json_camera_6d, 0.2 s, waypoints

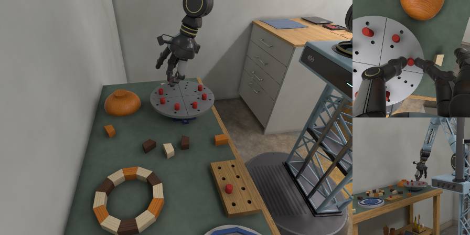R -18 -155 794, -32 75 57, -31 -66 69, 14, tips 0 -21 175, 30 100 173, 0 16 178, -30 100 174. Base. Camera 490, -1 -78 -63
{"arm": {"position": [-0.018, -0.155, 0.794], "rotation": [-0.894, -0.043, -0.446, -0.312, -0.656, 0.687], "gripper": 0.014, "thumb": [0.000, -0.021, 0.175], "index": [0.030, 0.100, 0.173], "middle": [0.000, 0.016, 0.178], "ring": [-0.030, 0.100, 0.174]}, "base": [0.000, 0.000, 0.000]}

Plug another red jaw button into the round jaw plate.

{"arm": {"position": [-0.018, -0.152, 0.797], "rotation": [-0.894, -0.041, -0.446, -0.313, -0.655, 0.688], "gripper": 0.001, "thumb": [0.000, -0.016, 0.174], "index": [0.030, 0.100, 0.173], "middle": [0.000, 0.009, 0.175], "ring": [-0.030, 0.099, 0.174]}, "base": [0.000, 0.000, 0.000]}
